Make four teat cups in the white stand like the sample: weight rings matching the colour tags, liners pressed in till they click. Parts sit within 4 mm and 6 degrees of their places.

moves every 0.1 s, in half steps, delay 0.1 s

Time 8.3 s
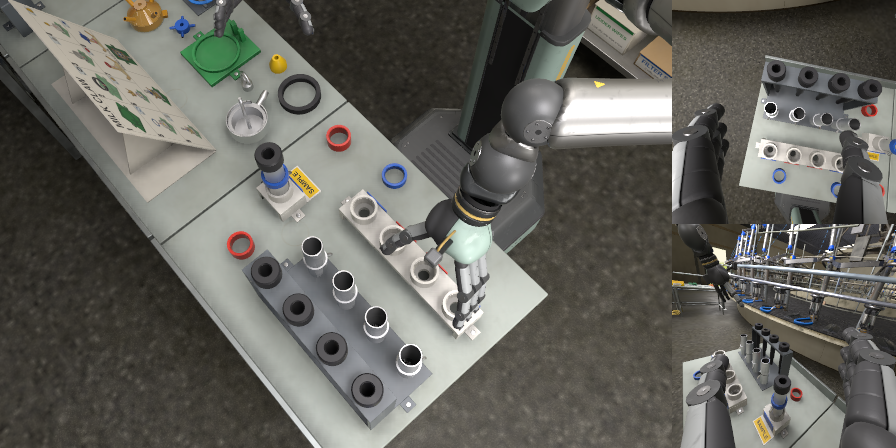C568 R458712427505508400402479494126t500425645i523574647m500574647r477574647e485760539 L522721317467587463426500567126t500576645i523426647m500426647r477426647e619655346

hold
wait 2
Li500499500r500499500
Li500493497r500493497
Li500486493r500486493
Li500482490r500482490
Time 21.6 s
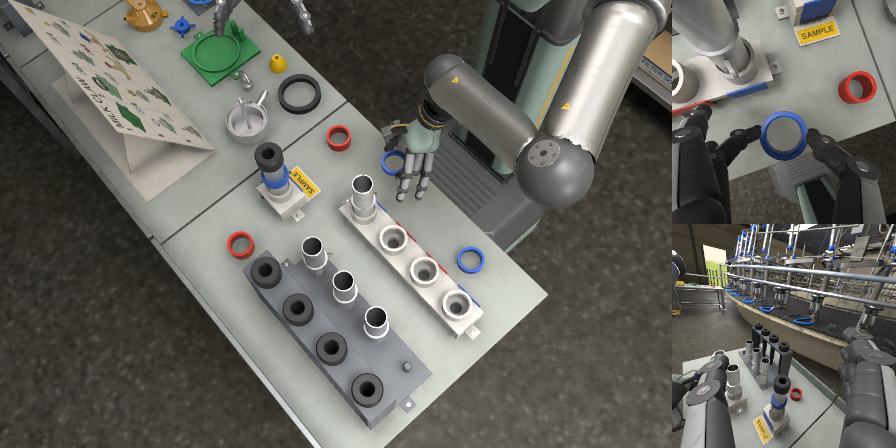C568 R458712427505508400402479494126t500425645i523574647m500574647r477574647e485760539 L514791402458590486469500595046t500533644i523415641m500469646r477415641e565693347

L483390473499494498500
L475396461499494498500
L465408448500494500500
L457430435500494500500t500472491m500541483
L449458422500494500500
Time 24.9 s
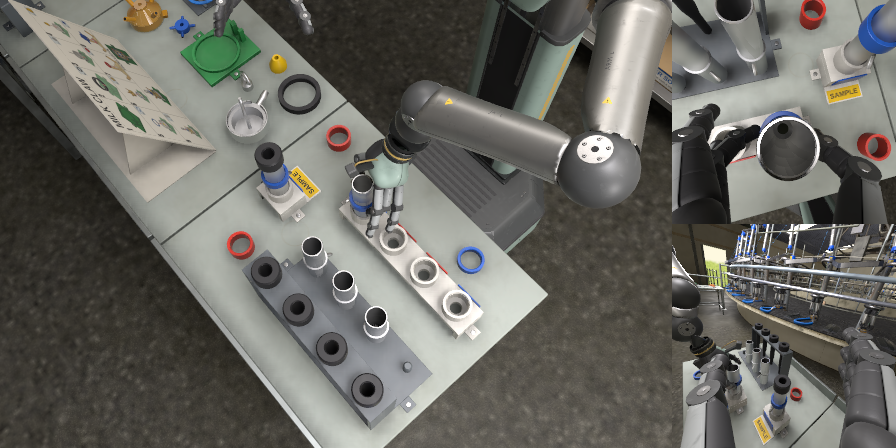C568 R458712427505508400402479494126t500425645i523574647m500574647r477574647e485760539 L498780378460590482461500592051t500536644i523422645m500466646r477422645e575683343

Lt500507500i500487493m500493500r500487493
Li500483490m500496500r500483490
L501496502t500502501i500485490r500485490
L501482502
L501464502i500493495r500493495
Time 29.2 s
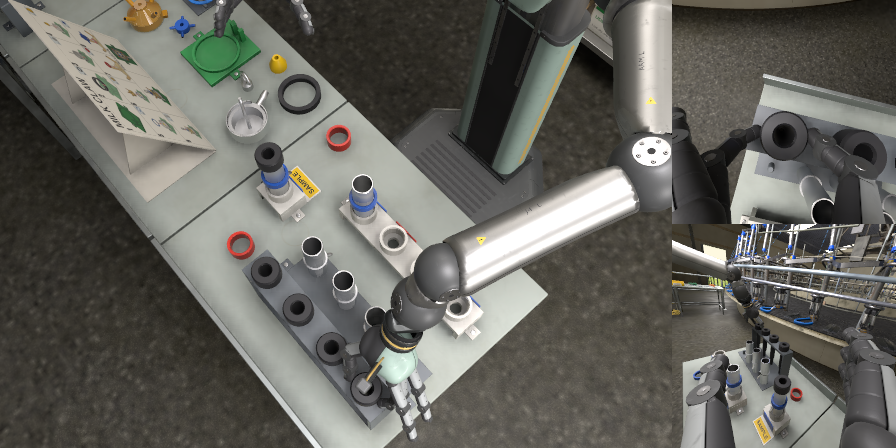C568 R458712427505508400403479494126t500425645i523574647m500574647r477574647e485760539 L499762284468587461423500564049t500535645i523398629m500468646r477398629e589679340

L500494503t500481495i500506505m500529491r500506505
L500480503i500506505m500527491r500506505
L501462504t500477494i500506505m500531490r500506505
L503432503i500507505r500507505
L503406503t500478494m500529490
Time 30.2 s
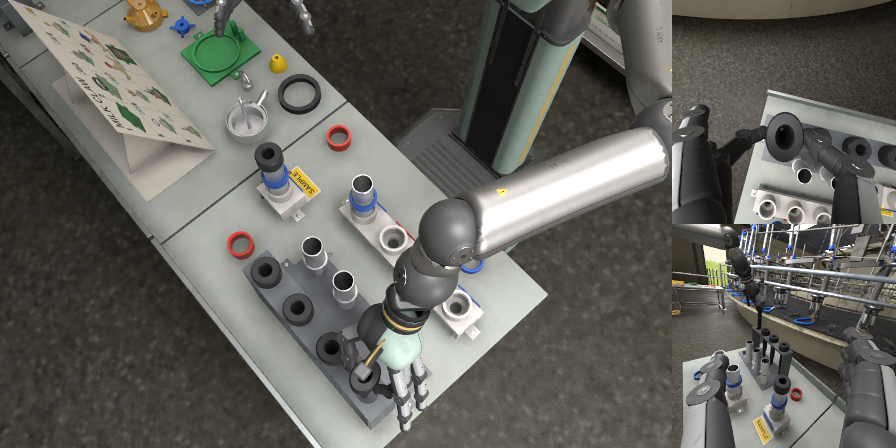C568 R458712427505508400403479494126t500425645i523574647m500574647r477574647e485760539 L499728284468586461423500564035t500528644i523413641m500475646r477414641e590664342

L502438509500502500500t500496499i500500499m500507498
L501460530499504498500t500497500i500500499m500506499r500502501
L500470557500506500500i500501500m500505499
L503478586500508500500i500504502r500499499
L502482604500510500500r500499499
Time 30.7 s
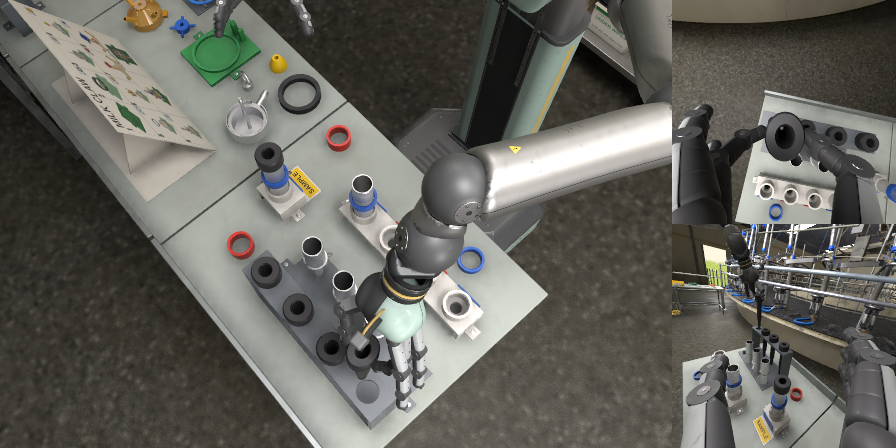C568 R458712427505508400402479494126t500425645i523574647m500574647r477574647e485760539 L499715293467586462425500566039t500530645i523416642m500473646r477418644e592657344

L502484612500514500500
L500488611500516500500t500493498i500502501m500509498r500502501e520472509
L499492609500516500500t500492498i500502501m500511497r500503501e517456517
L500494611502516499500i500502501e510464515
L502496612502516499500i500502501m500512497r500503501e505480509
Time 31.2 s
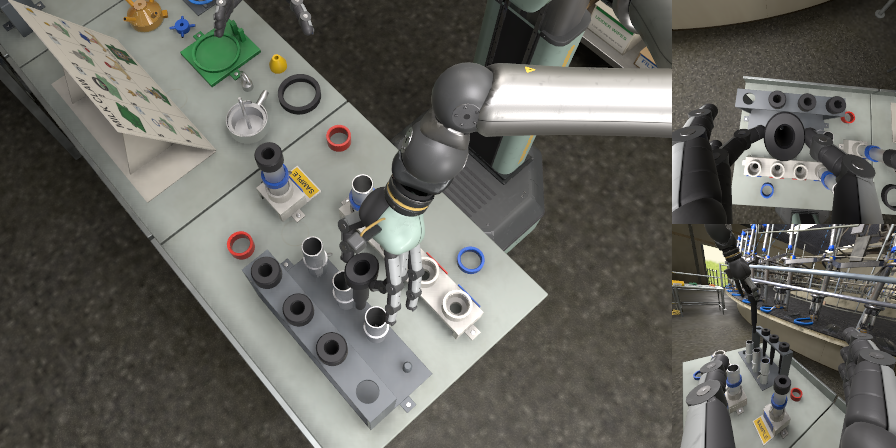C568 R458712427505508400403479494126t500425645i523574647m500574647r477574647e485760539 L499712322462586466434501575039t500530645i523420644m500473646r477420644e599651346

L502498612502516499500r500502501e498486507
L500500611502518499500e492488506
L501500608503516500500e488486507
L502502610501516502500
L502506610500516500500
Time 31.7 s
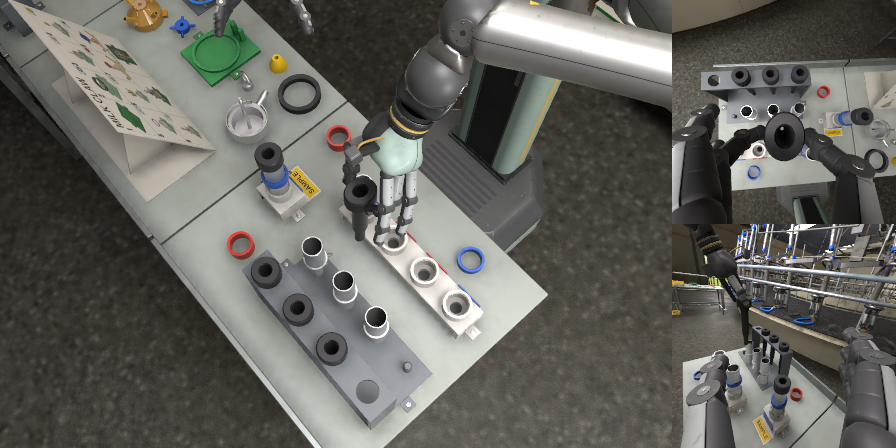C568 R458712427505508400402479494126t500425645i523574647m500574647r477574647e485760539 L498713349458586472445500584039t500530645i523421645m500473646r477422645e599646348

L502508607502512499500
L500508601502510499500
L501508574500508500500
L502506547500506500500
L503502523
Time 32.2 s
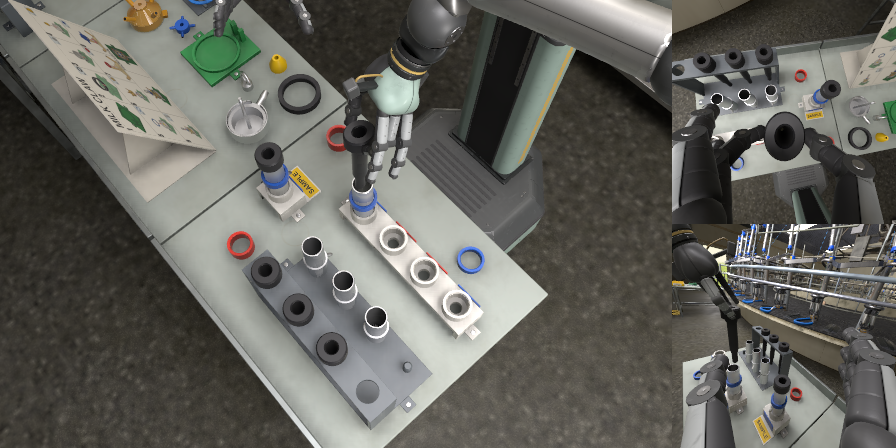C568 R457712428505508400402479494126t500425645i523574647m500574647r477574647e485760539 L498715376455586477455501589039t500530645i523421645m500473646r477422645e590641352

hold
Li500501500m500511497
hold
hold
hold
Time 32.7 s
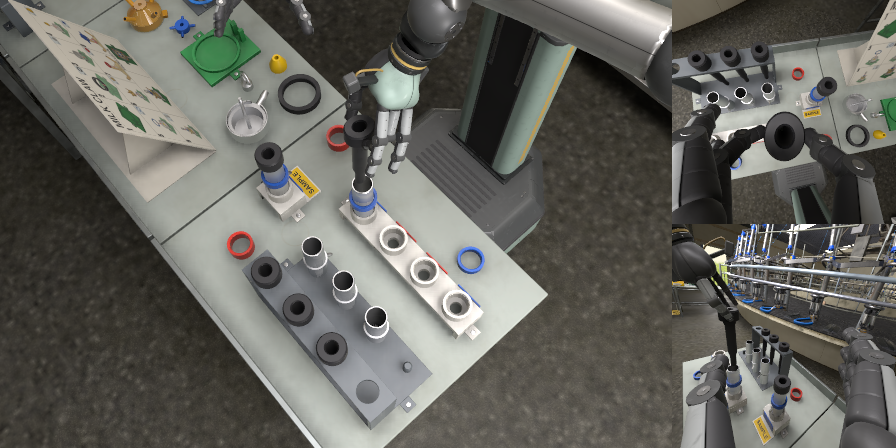C568 R458712427505508400402479494126t500425645i523574647m500574647r477574647e485760539 L498716378455586477456501590039t500530645i523423645m500473646r477422645e588641352

L503498500
hold
hold
L507512496
L510530497e501512492
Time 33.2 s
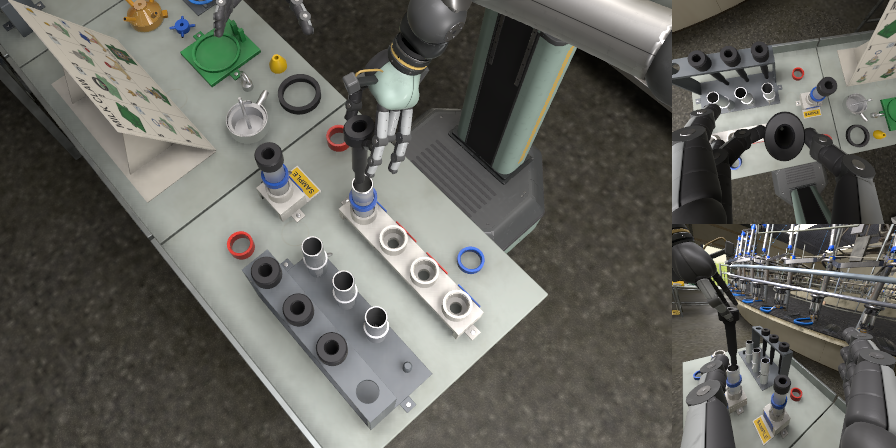C568 R458712427505508400402479494126t500425645i523574647m500574647r477574647e485760539 L498716378455586477456500590039t500530645i523423645m500473646r477422645e589641352

L507558496e490524488
L504584499e476538483
L501602502e465554479
L500606503t500490498i500498499m500515496r500498499e464558481
L501602502t500482494i500495498m500527490r500496498e466558484
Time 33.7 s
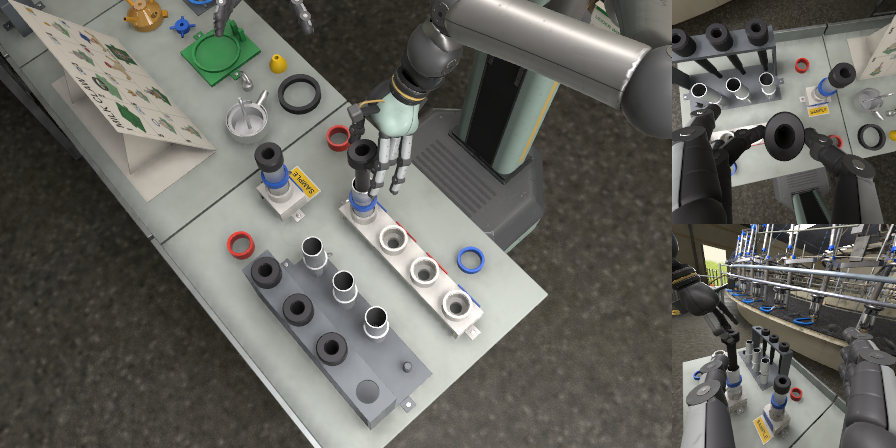C568 R458712427505508400402479494126t500425645i523574647m500574647r477574647e485760539 L499737377455587477456501590039t500530645i523422645m500473646r477422645e584649348

L501588502t500473490i500496498m500539482e471554487
L503576503t500472489i500499500m500540481r500499500e476548489
L501566502i500502501r500502501e484542490
L502552499i500503501
L506542498m500541480r500503501
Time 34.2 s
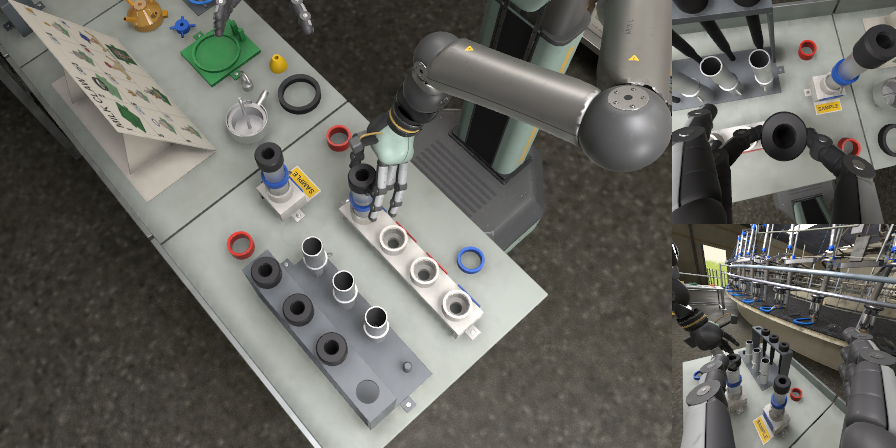C568 R458712427505508400402479494126t500425645i523574647m500574647r477574647e485760539 L498759377455587477456501590040t500530645i523420644m500472646r477420644e577663345

L507534496t500471489m500542480
L511540494t500468488m500545478
L509540492t500464485m500549473
Lt500461483m500552470
Lm500553469
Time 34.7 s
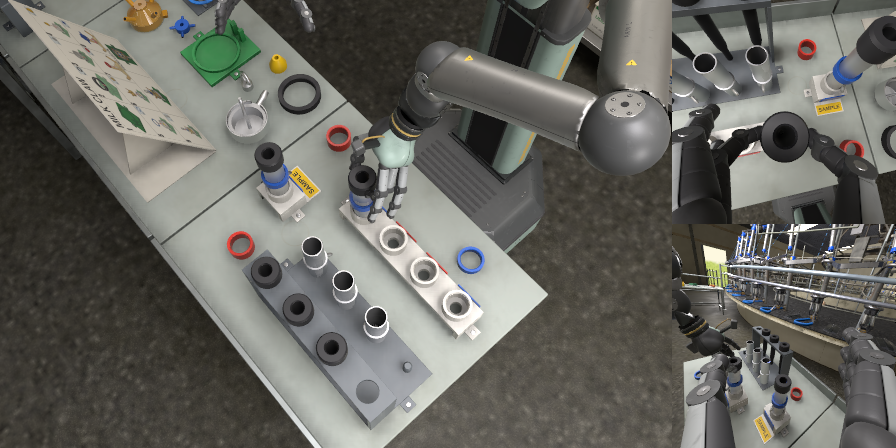C568 R458712428505508400403479494126t500425645i523574647m500574647r477574647e485760539 L498761378453585477456500590041t500531644i523422645m500472645r477422645e577667344

Li500501501
L509536492
L508524494
L506512495
L503500497502502496500
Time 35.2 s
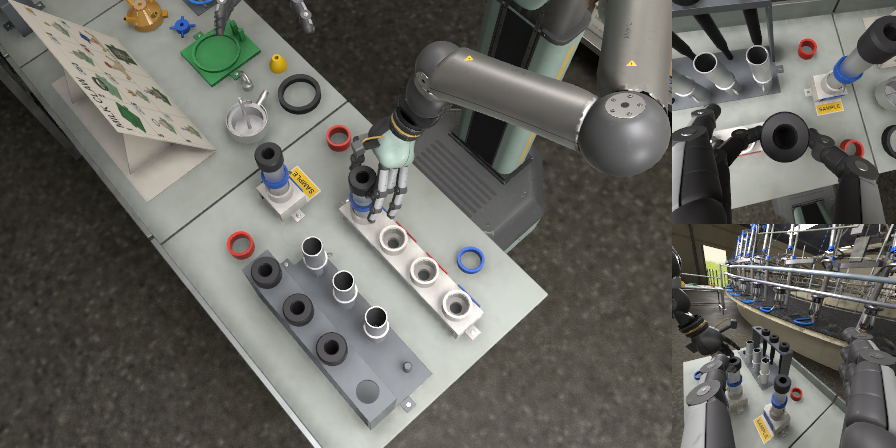C568 R458712428505508400402479494126t500425645i523574647m500574647r477574647e485760539 L498761377453586477456500590042t500531644i523423645m500471645r477422645e577667344

L502488499500504497500t500461484m500552471
L503482500499506498500t500464486m500550474
L503478503500508500500t500466487m500549475
Lt500468488m500547477
L504490502t500469489m500546478
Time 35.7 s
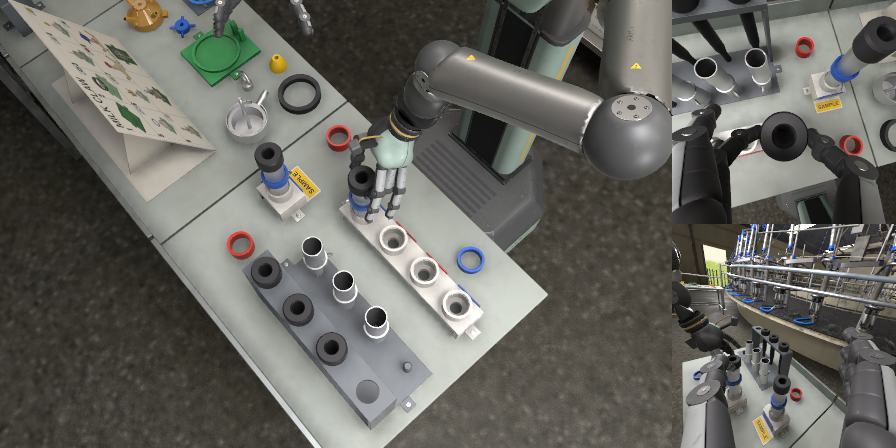C568 R458712427505508400402479494126t500425645i523574647m500574647r477574647e485760539 L498759377454587480460500592044t500532644i523423645m500470647r477422645e578665344

Lt500469490m500545479
Lt500470490
Lm500544480
hold
L503498503t500470490m500543480
L503506503m500543481
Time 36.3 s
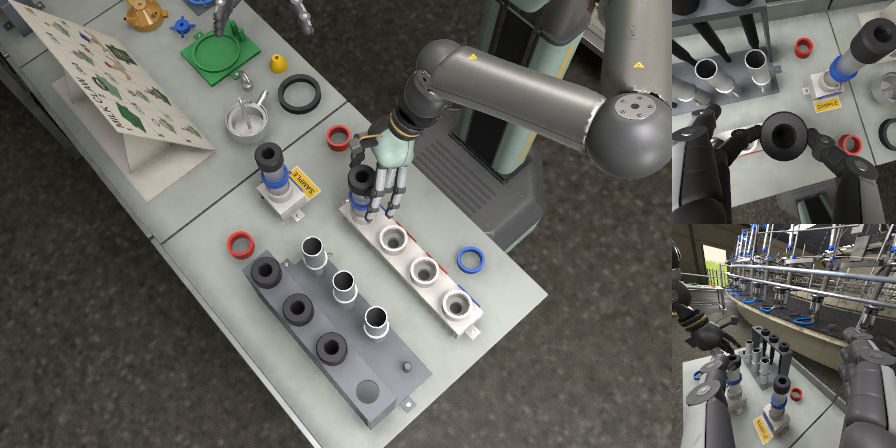C568 R457712427505508400402479494126t500425645i523574647m500574647r477574647e485760539 L498758377454587480460500592045t500532644i523423645m500470647r477422645e579665344

L503514500t500477494m500534488
L503512500t500492499m500512498
L501506502t500501500m500500501
L504504502m500499500
Lt500501500
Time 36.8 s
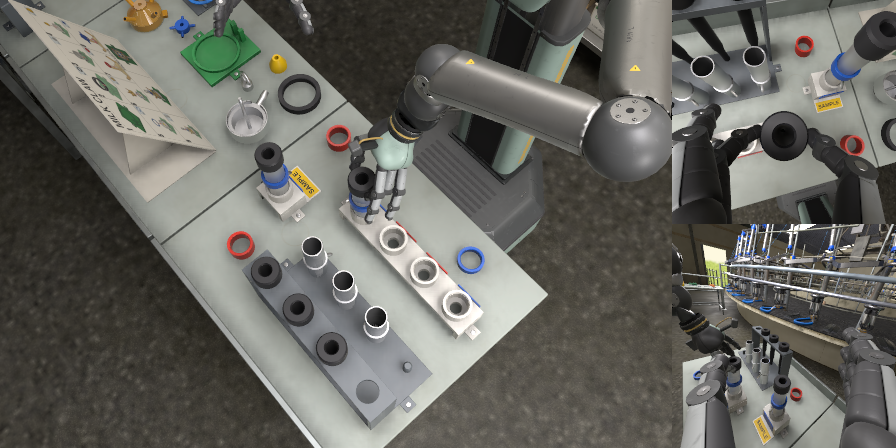C568 R458712427505508400402479494126t500425645i523574647m500574647r477574647e485760539 L498761377454586480460500592047t500533645i523423645m500468647r477422645e578666344

Lm500500499
Lt500502500m500498500
Lt500507500i500492496m500493500r500492496
Lt500509500i500485492m500492500r500484491
Lt500508500i500483491m500495500r500483490
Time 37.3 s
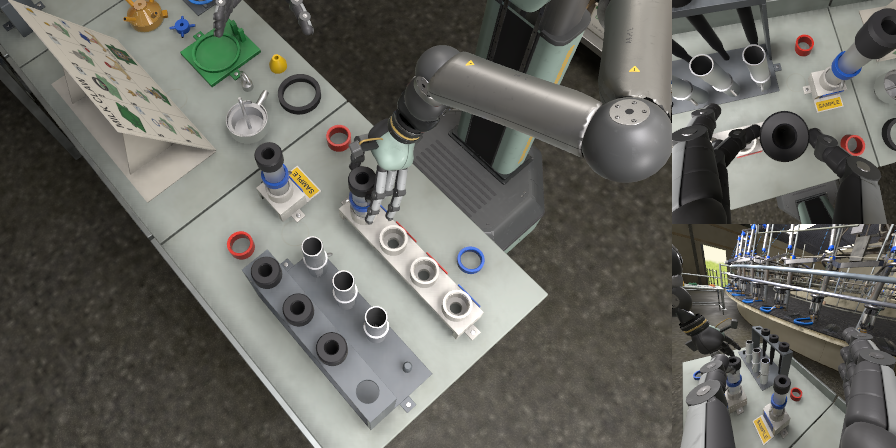C568 R458712427505508400402479494126t500425645i523574647m500574647r477574647e485760539 L498761377454587480460500592053t500537645i523422645m500465647r477421644e578667344

L501498502i500485490m500499499r500484489
Lt500499500i500489492
L501494502i500492493r500493494
L503482500r500496497
L503470497i500498498r500497498
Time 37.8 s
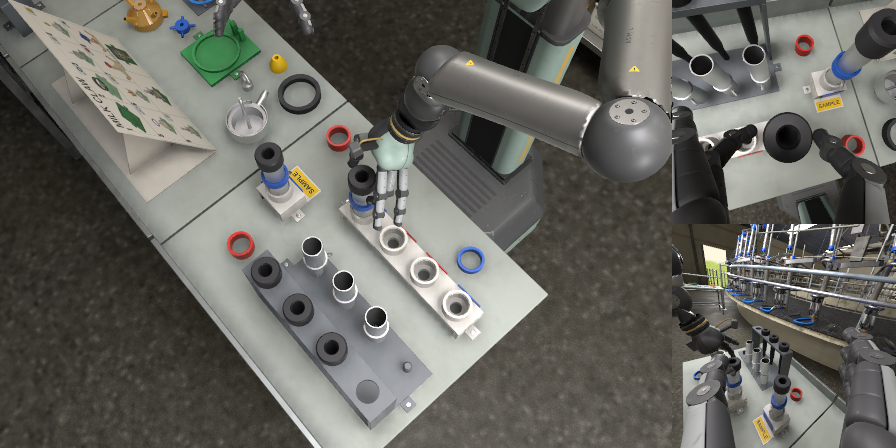C568 R458712427505508400402479494126t500425645i523574647m500574647r477574647e485760539 L498761377454587480460500592063t500542645i523400631m500461646r477400631e578667344

L504460486500496500500i500496496e515472503
L506458467500492500500i500496496
L508468437500488500500
L510484411500484500500t500498500m500502500
L513500399500480500500t500495500m500505500
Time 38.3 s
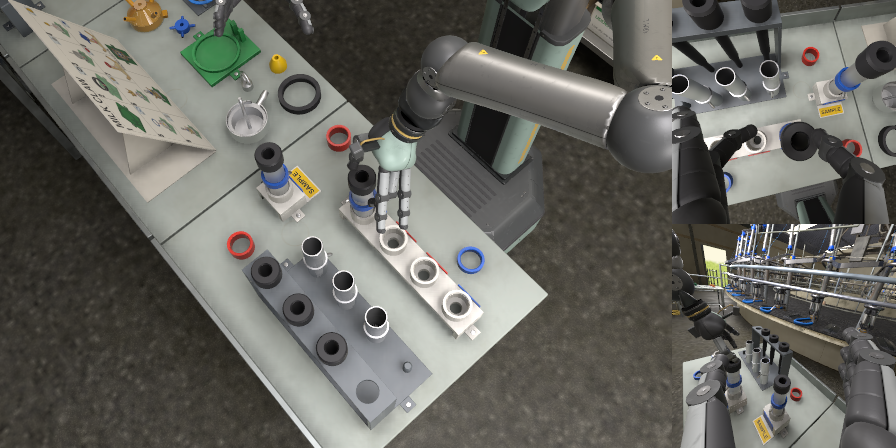C568 R458712428505508400402479494126t500425645i523574647m500574647r477574647e485760539 L499752370455587478456500590062t500541645i523401633m500461646r477397629e585661343

L514512401500478500500
L515522405498476501500t500495500e528518493
L515528408498476501500t500495499i500496497m500508499e521518494
L516534409500478500500t500499500i500496496m500500501
L517540411500480500500t500499500m500499500
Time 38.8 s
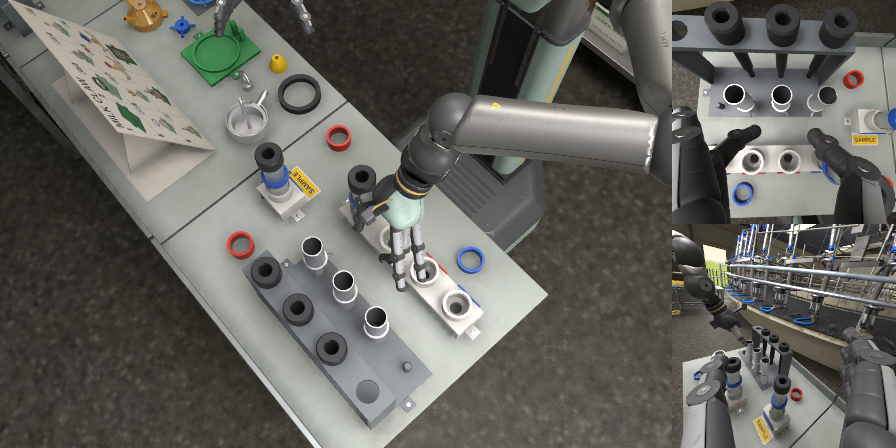C568 R458712427505508400402479494126t500425645i523574647m500574647r477574647e485760539 L502756343460586469438500579051t500536645i523401633m500467646r477397629e596666341

L517542416498482501500m500498500
L514538429497484500500m500499500
L511528450
L507514474500496500500
L505506491
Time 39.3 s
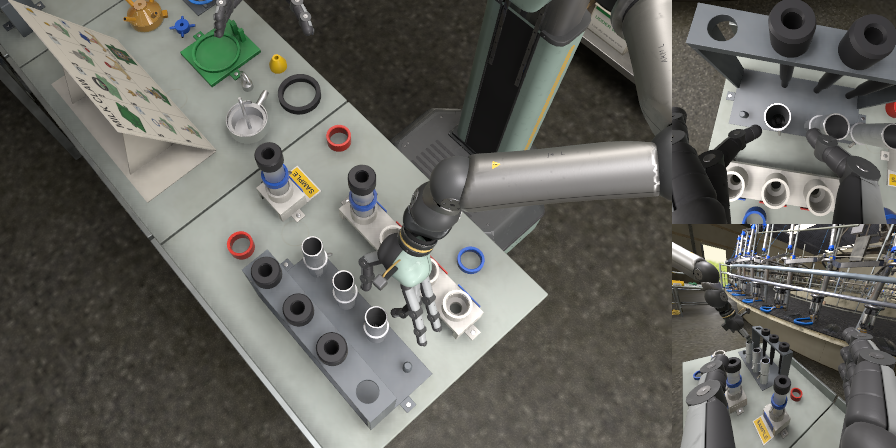C568 R458712427505508400402479494126t500425645i523574647m500574647r477574647e485760539 L506766322466587463427500569051t500535645i523398629m500466647r477397629e598673339

L502500499498498501500
hold
hold
hold
hold
L501496504
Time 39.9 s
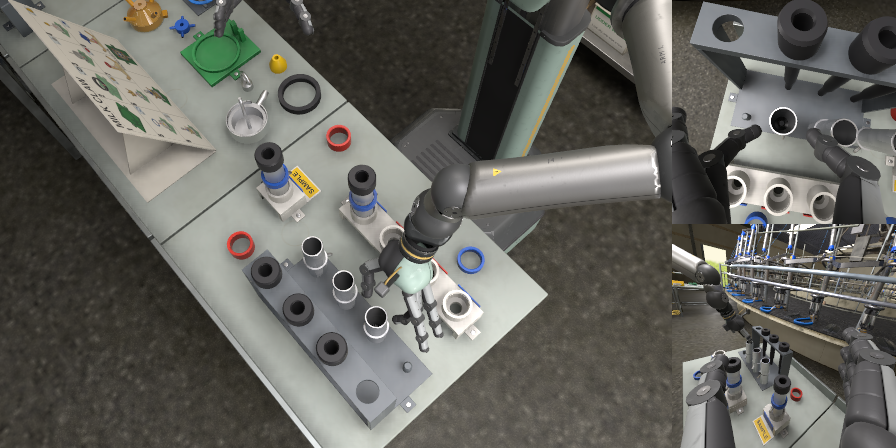C568 R458712427505508400402479494126t500425645i523574647m500574647r477574647e485760539 L506767320466586463426500568051t500535645i523398629m500466647r477397629e599674339

hold
hold
hold
L494508492
L489518486
L487532487
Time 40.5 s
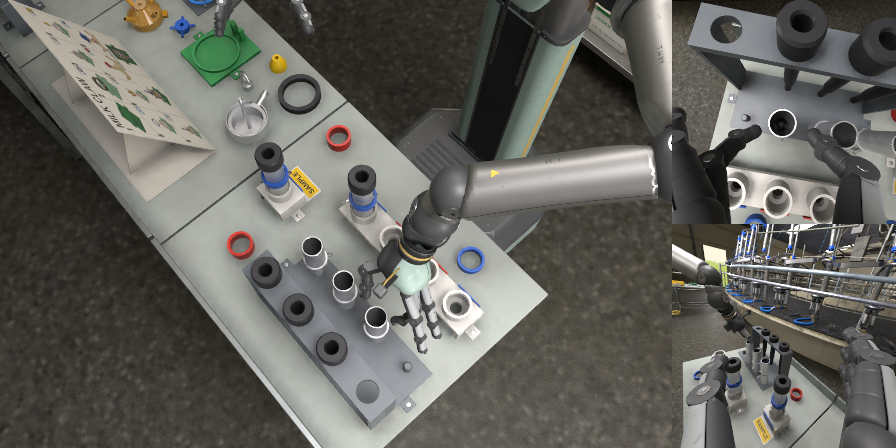C568 R458712427505508400403479494126t500425645i523574647m500574647r477574647e485760539 L505768319466586463426500568051t500535645i523398629m500466647r477397629e598674339

L490542490t500499500m500502500
L496542495t500495500m500505500
L502532499t500492500m500509500e487514500
L504516502t500493500m500505500e490504500
L503502503m500505500
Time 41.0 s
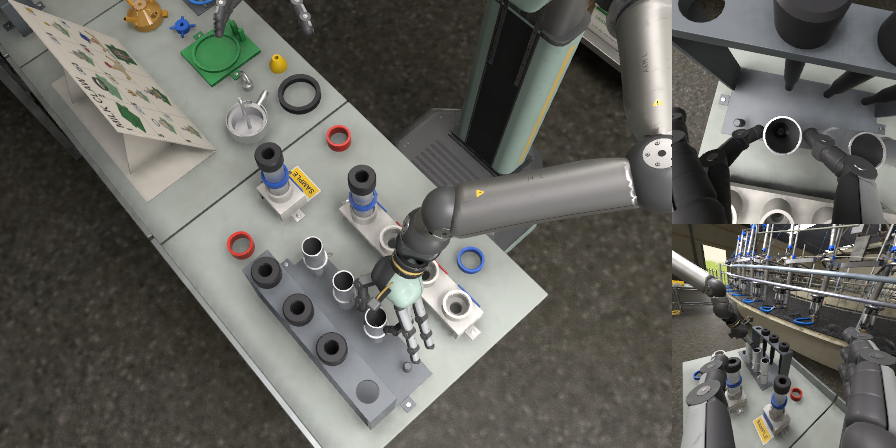C568 R458712427505508400402479494126t500425645i523574647m500574647r477574647e485760539 L503778317466586463426500568041t500531645i523398629m500472647r477397629e594679339

Lt500495500m500505500
Lt500492498i500501502m500515496r500501501
L501496502t500482494i500504503m500529489r500504504
L501484502t500475490i500506505m500538481r500507506
L501468502t500477491i500506505m500534484r500507506
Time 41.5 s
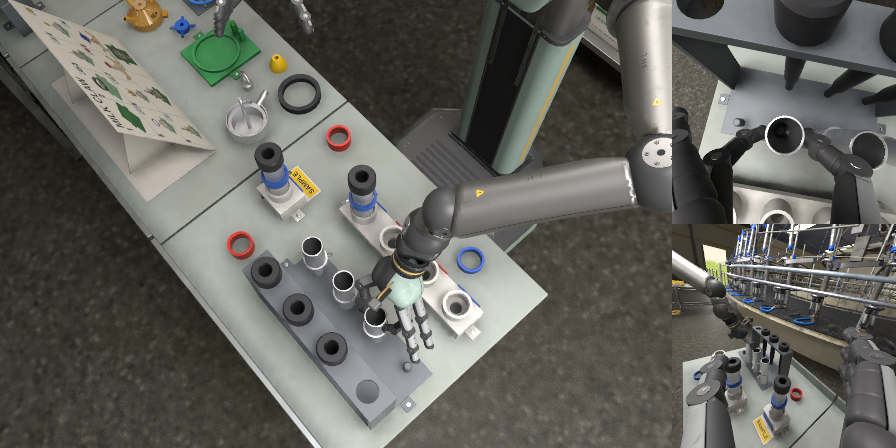C568 R458712427505508400402479494126t500425645i523574647m500574647r477574647e485760539 L503778317466586463426500568034t500527645i523400631m500475647r477400631e593678339

L501450502i500506505m500534485r500507505
L504438505t500478493i500507505m500533486r500507505
L508444516500504500500t500479493i500507505
L512458534500508500500i500507504m500532487r500507504
L518468560500512500500i500507504r500506504
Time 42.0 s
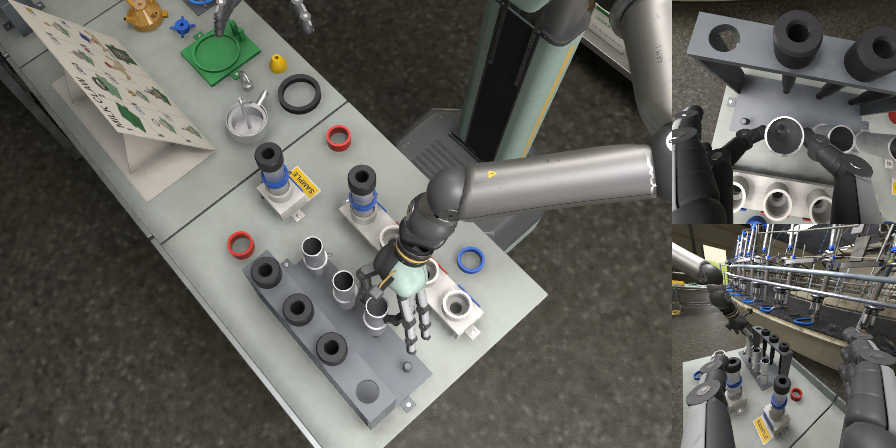C568 R458712427505508400403479494126t500425645i523574647m500574647r477574647e485760539 L504766319465586463428500569033t500526644i523409638m500475646r477409639e597673339

L520472584500516500500t500480493i500507504m500531487r500506503
L509474596500520500500i500507504r500505503
L493476596500520500500i500507504e483480504
L474478588500520500500i500506503m500530488r500504502e461476506
L462480577502518499500
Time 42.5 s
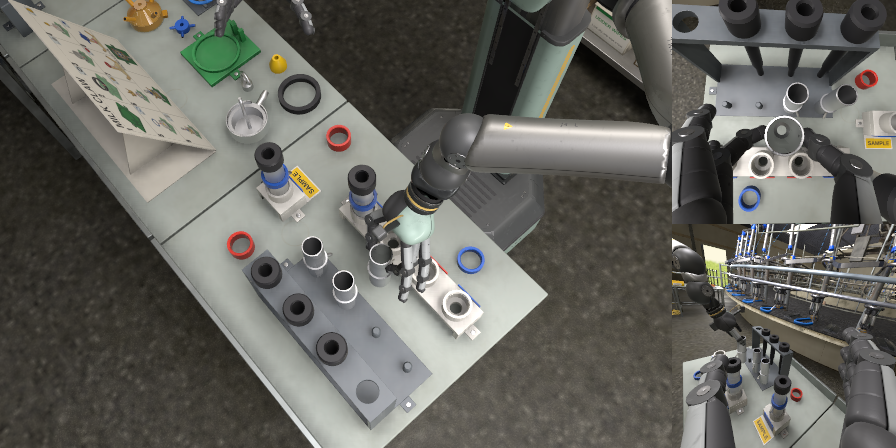C568 R458712427505508400403479494126t500425645i523574647m500574647r477574647e485760539 L505759342459586469440500580033t500526644i523419644m500475646r477417643e600669340

L465486555502512499500
L475490533500506500500
L491494515t500481494r500502500
hold
L503496500
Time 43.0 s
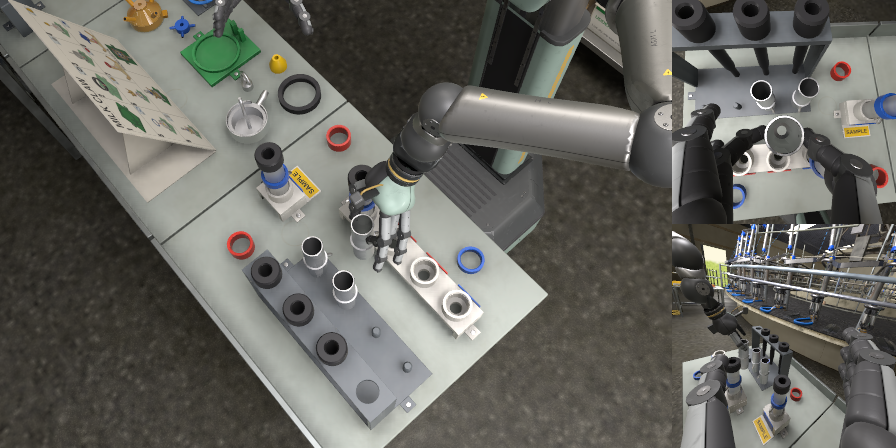C568 R457712427505508400402479494126t500425645i523574647m500574647r477574647e485760539 L498757353458586473446500584033t500526644i523422645m500475646r477421645e590666341

hold
hold
hold
L516498510
L535498521
L561500533
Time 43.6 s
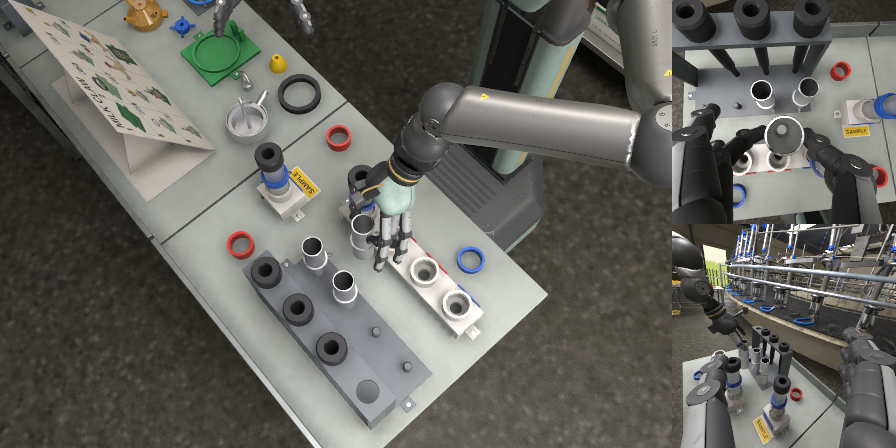C568 R457713427505508400402479494126t500425645i523574647m500574647r477574647e485760539 L499757353458586473446500584034t500527644i523422645m500475646r477422644e591666341

L573504541
L558512533e526504497
L531520519e510508497
L512526508e496512498
L504530502
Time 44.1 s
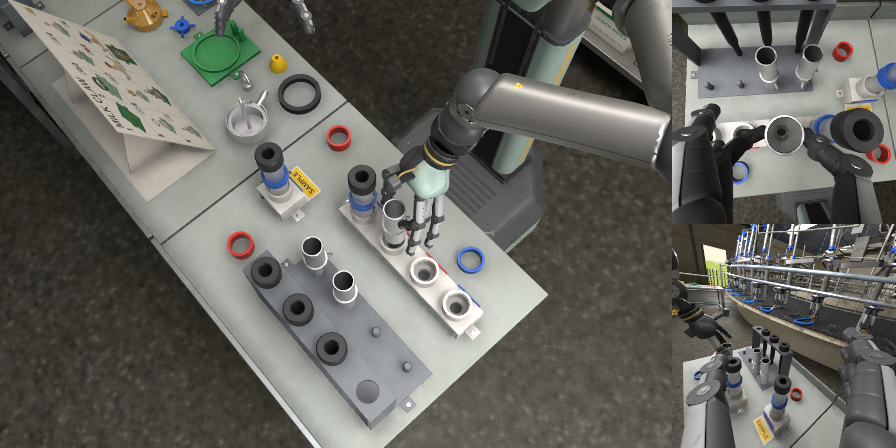C568 R458712427505508400403479494126t500425645i523574647m500574647r477574647e485760539 L513760361457586473446500584034t500527644i523422645m500475646r477422644e598667340

L501532502
L501534502t500485496m500523492
L501524502t500495499m500508498
L501510502t500501500m500499500
hold
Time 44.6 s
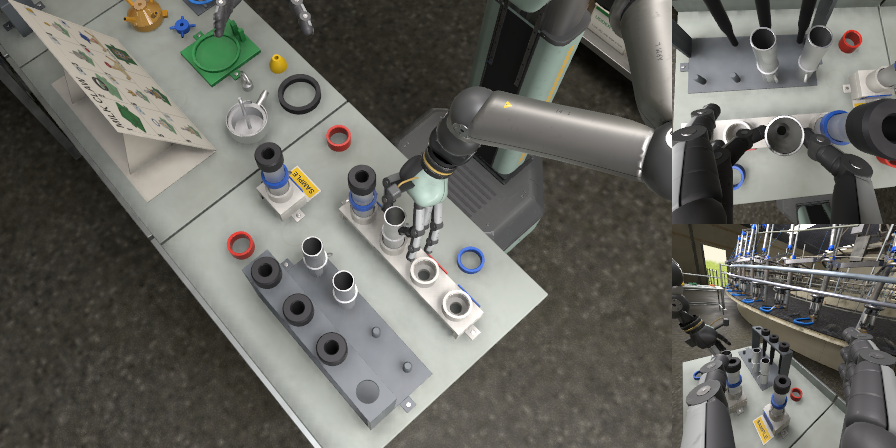C568 R458712427505508400402479494126t500425645i523574647m500574647r477574647e485760539 L513768361458586473446500584034t500527645i523422645m500475647r477422644e596672340

Lt500501500
Lm500500499
Lt500503500i500498499m500498500r500498499
Lt500507500i500491495m500493500r500491496
Lt500507500i500485491r500487493
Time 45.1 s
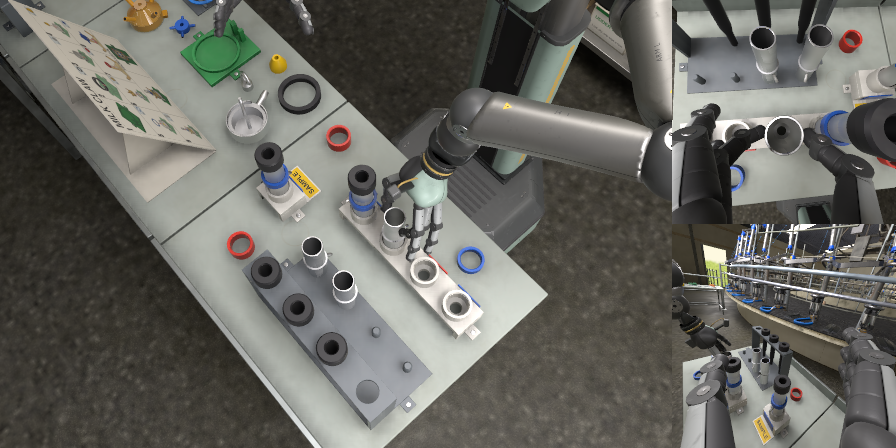C568 R458712427505508400402479494126t500425645i523574647m500574647r477574647e485760539 L513769361458586473446500584039t500529645i523422645m500472647r477422644e596673340

Lt500505500i500484490m500496500r500483490
Lt500502500i500485490r500485490
L504496502t500502500i500489492m500498500
L507484505t500505500m500495500r500494495
L513480510500502500500t500506500i500496497m500494500r500497497
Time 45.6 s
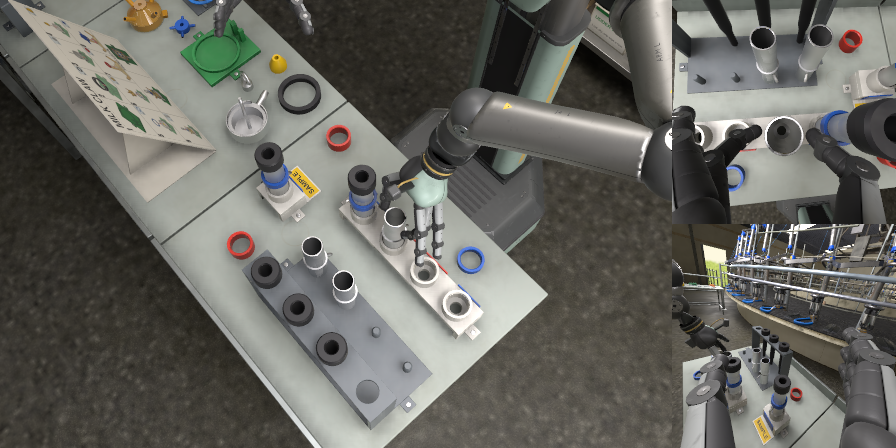C568 R458712427505508400402479494126t500425645i523574647m500574647r477574647e485760539 L513768361458586473446500584050t500535645i523402633m500467647r477401633e597672340

L522494521500504500500
L530516537500506500500i500499499r500498498
L537542558500510500500
L534558573502514499500e472534497
L527562584502516499500i500497497e452542498
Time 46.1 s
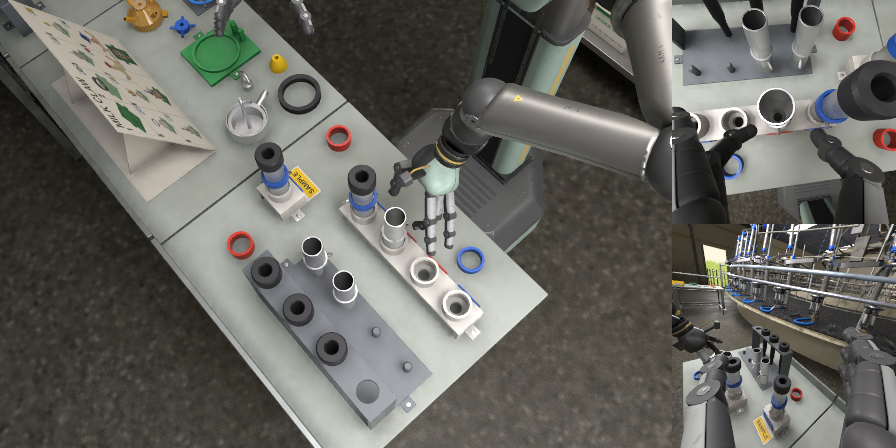C568 R458712427505508400403479494126t500425645i523574647m500574647r477574647e485760539 L519771369456586475451500587061t500540645i523399631m500461647r477398629e598675339

L517562590500518500500i500497498e448566503
L503560596500520500500e437578508
L490554596502522499500i500497497e421570518
Re499500498 L476548597502522499500e403558530
L464542594502520499500i500499499
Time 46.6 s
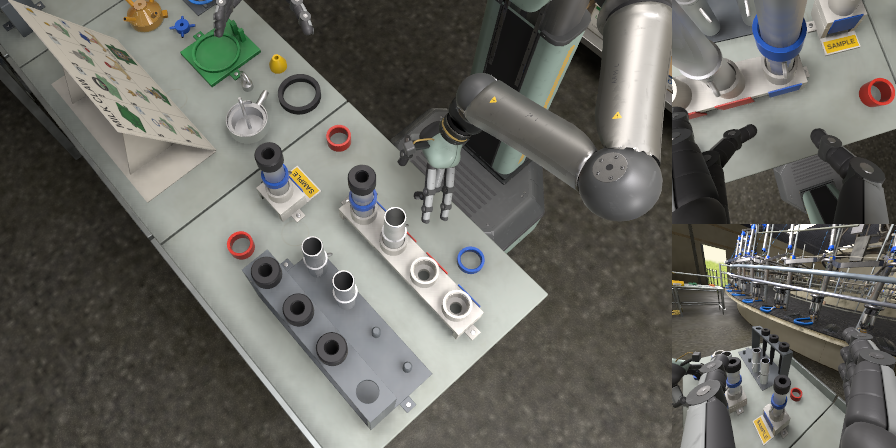C568 R458712427505508400403479494126t500425645i523574647m500574647r477574647e485760539 L521788393454587483467500594062t500541645i523398630m500461647r477398629e581691341

L448534591500522500500
L438528585499522498500
L426518576502520499500
L415510567502518499500
L412502554500516500500
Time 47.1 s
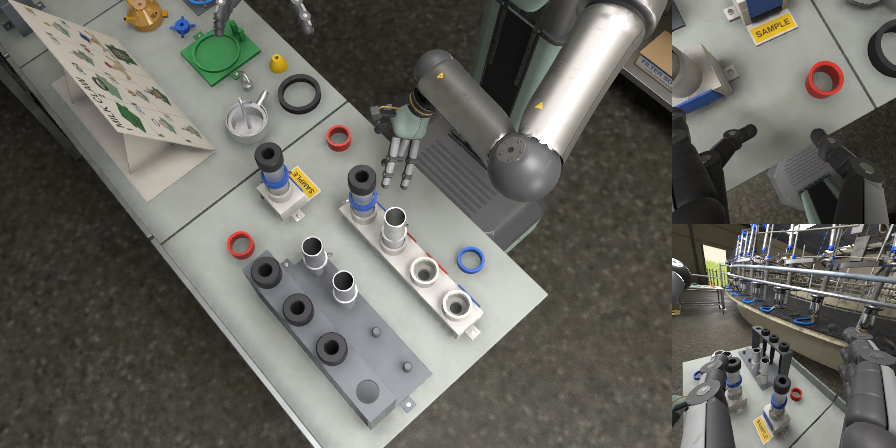C568 R457712427505508400402479494126t500425645i523574647m500574647r477574647e485760539 L506797417453588493486500599062t500541645i523397629m500461647r477398629e555701354

L418496542500512500500
L441494525500508500500
L465494514
L488496505501502502500
hold
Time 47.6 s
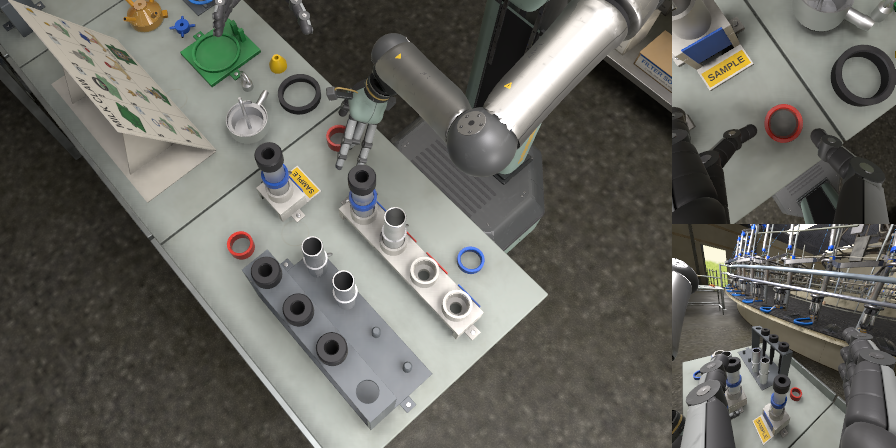C568 R457712428505508400402479494126t500425645i523574647m500574647r477574647e485760539 L487797427453588497495501600062t500541645i523397629m500461647r477398629e543701363

L503498497
hold
hold
hold
L503500497
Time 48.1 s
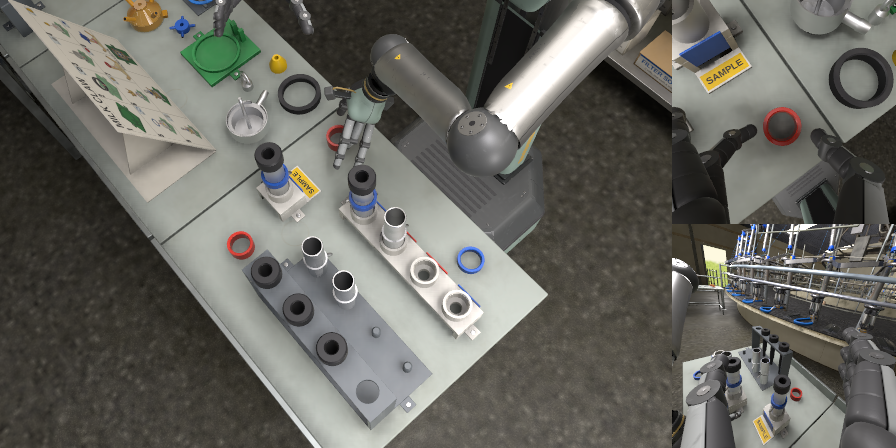C568 R457712427505508400402479494126t500425645i523574647m500574647r477574647e485760539 L486797427453588498496500600062t500541645i523397629m500461647r477398629e543701363

L505500496
hold
hold
hold
L496516501
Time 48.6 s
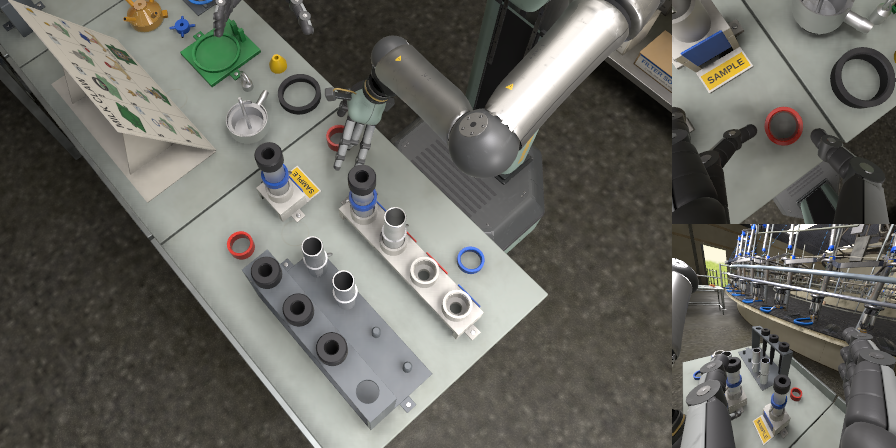C568 R457712427505508400402479494126t500425645i523574647m500574647r477574647e485760539 L486797426453588498496500600062t500541645i523397629m500461647r477398629e543701363

L487534500t500498500m500502500
L492544499t500495500m500505500
L499540498t500491500m500509500
L503524500t500495500m500505500
Lt500495500m500505500
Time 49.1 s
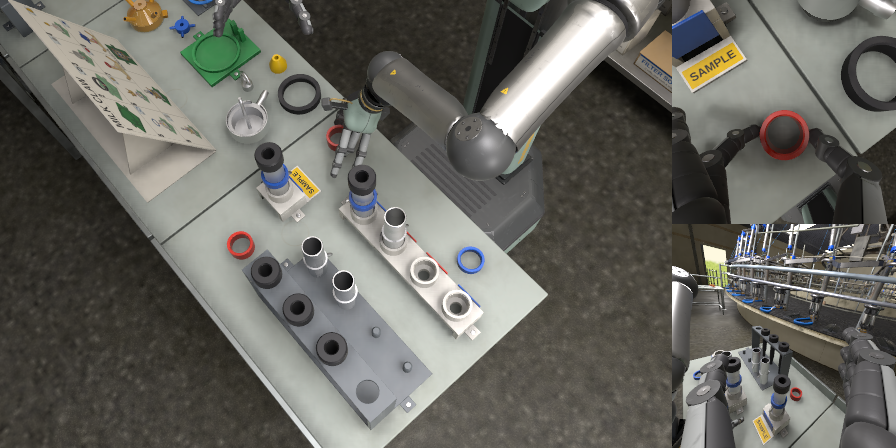C568 R457713427505508400402479494126t500425645i523574647m500574647r477574647e485760539 L484806426453588498496500600052t500536645i523397629m500466647r477398629e543707364

Lt500495499i500501501m500508498
Lt500484497i500505504m500525493r500504504
L503496500t500473492i500506505m500540484r500506505
L503482500t500470490i500506505m500543481
L503462500t500469489i500506505m500543480r500506505
L503432497500496500500t500471490i500506505m500542482r500506505
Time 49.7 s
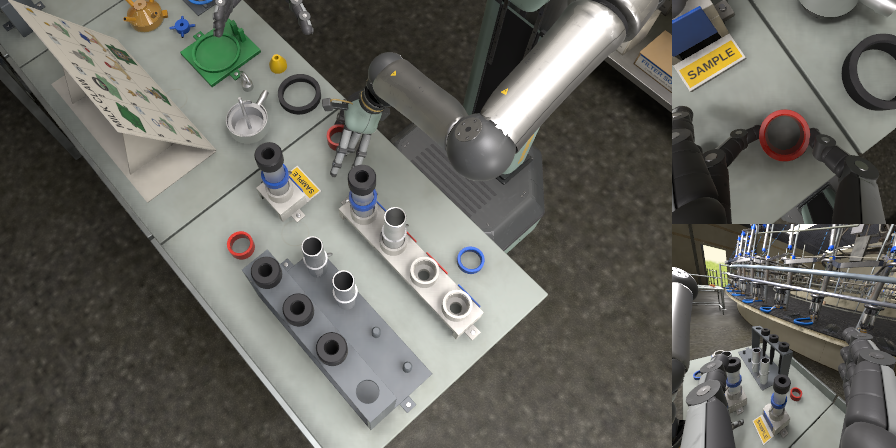C568 R457713427505508400402479494126t500425645i523574647m500574647r477574647e485760539 L484805426453588498496500600046t500533645i523402633m500469646r477403634e544707364

L509406495500492500500t500472491i500507505m500540483r500507505e489438496
L511390488500490500500t500473491i500507504m500539484r500506505
L514390483499490498500t500474492i500506504
L520392474499488498500i500507504m500538485r500505503
L526394466500488500500i500507504e517404486
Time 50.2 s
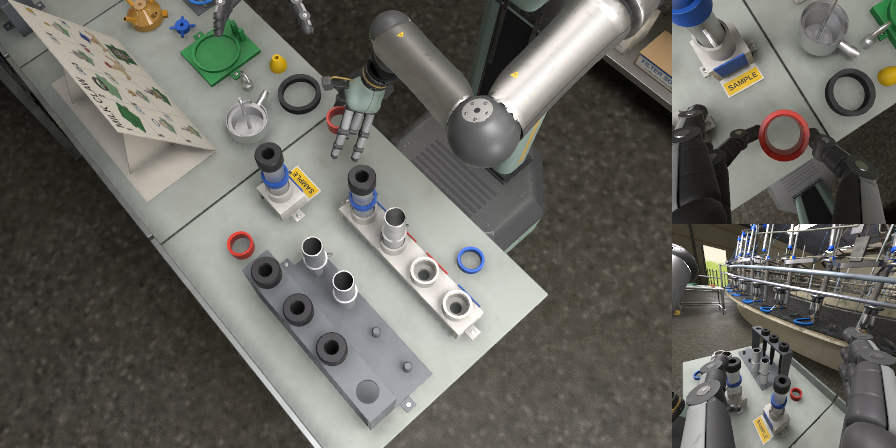C568 R457712428505508400402479494126t500425645i523574647m500574647r477574647e485760539 L486782424453588495489500599046t500533645i523412640m500469646r477410639e542691362

L533400455500486500500i500504502e533392481
L537404444500486500500i500503501r500503502e551398477
L541416436500486500500t500475492i500503501r500503501e568404473
L546426426500486500500e584420467
L547440418500486500500i500503501e598450459
